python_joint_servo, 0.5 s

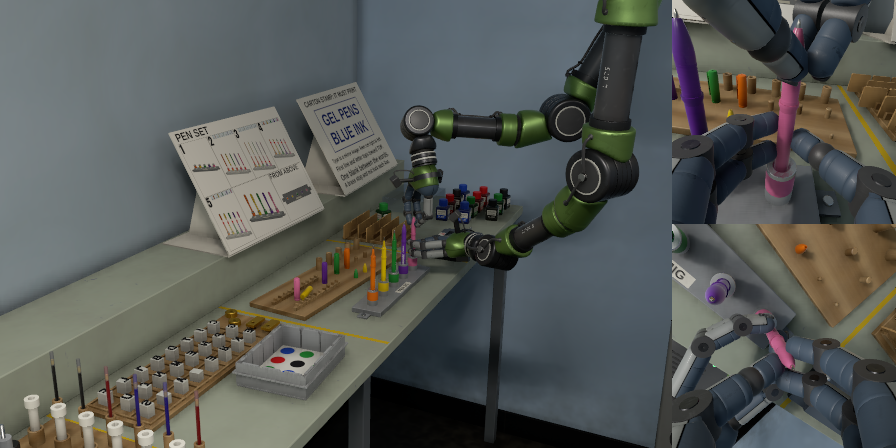R joints -27 20 74 23 -104 70, 530 17 988, 20 -17 -96, 74 -61 26, 0, tips 0 -8 144, 12 10 147, -12 1 143. L joints -30 -4 58 -22 31 114, 530 19 926, 99 -1 -17, -1 -100 0, 7, tips 0 12 146, 12 -11 147, -12 -11 147. Torso joints 831. Base. Camera -95 1711 1545, 42 -85 -30, -90 -44 0
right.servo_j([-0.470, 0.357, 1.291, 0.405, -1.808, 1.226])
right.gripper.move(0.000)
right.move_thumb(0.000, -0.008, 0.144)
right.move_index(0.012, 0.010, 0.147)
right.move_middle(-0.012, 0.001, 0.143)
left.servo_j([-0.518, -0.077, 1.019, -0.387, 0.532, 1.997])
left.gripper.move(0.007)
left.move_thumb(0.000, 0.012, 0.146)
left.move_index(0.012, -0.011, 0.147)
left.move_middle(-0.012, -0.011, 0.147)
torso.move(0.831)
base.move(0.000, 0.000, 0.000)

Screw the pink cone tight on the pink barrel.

right.servo_j([-0.398, 0.262, 1.410, 0.558, -1.354, 2.054])
right.move_thumb(0.000, 0.004, 0.138)
right.move_index(0.012, -0.004, 0.141)
right.move_middle(-0.012, -0.003, 0.141)
left.servo_j([-0.518, -0.079, 1.019, -0.386, 0.533, 1.996])
left.gripper.move(0.000)
left.move_thumb(0.000, 0.008, 0.144)
left.move_index(0.012, -0.007, 0.145)
left.move_middle(-0.012, -0.006, 0.145)
